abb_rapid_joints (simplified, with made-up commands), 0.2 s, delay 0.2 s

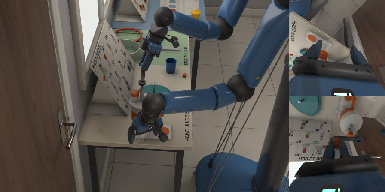R joints -30 17 104 -5 -101 13, 528 20 1075, 33 9 -94, -26 97 0, 20. L joints 19 13 85 20 -95 -80, 525 289 943, 15 -30 -94, 89 45 0, 92. Torso joints 830. Base. Camera 510 1350 1984, 1 -78 -63, -100 -2 1
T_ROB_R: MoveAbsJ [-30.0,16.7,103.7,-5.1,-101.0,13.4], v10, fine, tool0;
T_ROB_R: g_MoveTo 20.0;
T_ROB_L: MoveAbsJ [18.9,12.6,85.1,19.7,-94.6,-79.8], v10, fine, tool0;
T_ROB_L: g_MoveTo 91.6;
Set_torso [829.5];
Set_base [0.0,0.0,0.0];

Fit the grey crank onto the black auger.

T_ROB_R: MoveAbsJ [-30.3,15.8,103.1,-5.8,-99.3,14.0], v40, fine, tool0;
T_ROB_R: g_MoveTo 0.0;
